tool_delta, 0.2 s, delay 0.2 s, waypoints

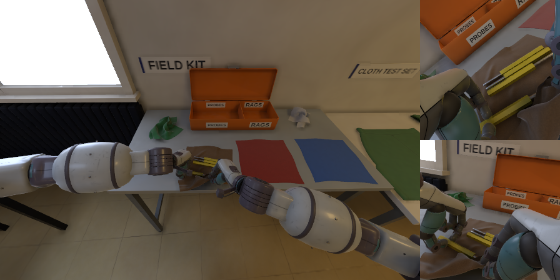R 14 580 347, -44 88 18, -1 -20 98, 0, tips 20 48 154, 31 63 155, 6 63 154. L -117 623 407, 0 100 -1, -22 -1 -98, 1, tips 24 -41 133, 27 -70 136, 8 -55 81. Base. Head 0 45. Camera 1448, 0 71 71, 100 0 0

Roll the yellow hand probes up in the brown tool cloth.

R500500500500499500500t503518494i498487495m500496498 L490500500500499501499t501495498i501505498m500500498 B500500500
